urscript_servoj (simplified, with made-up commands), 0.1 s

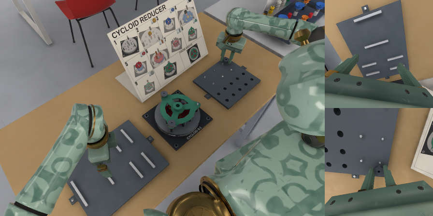R joints 91 41 -86 75 117 -105 -56, 591 -292 33, 0 -1 -100, 84 54 -1, 25. L joints 111 80 -96 130 -123 112 85, 377 347 116, 1 0 -100, 96 -29 1, 110. Torso joints 272. Base. Camera 66 308 754, 50 -25 -83, -48 -88 -2
right: servoj([1.5963, 0.7180, -1.5060, 1.3064, 2.0374, -1.8312, -0.9706])
right: rq_move(196)
left: servoj([1.9295, 1.4029, -1.6748, 2.2610, -2.1507, 1.9603, 1.4907])
left: rq_move(1)
set_torso([0.272])
set_base([0.000, 0.000, 0.0000])

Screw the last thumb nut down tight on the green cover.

right: servoj([1.6749, 0.7238, -1.5408, 1.3320, 2.1114, -1.8760, -0.9293])
right: rq_move(207)
left: servoj([1.9328, 1.4042, -1.6729, 2.2614, -2.1500, 1.9640, 1.4881])
set_torso([0.271])
set_base([0.000, 0.000, 0.0003])
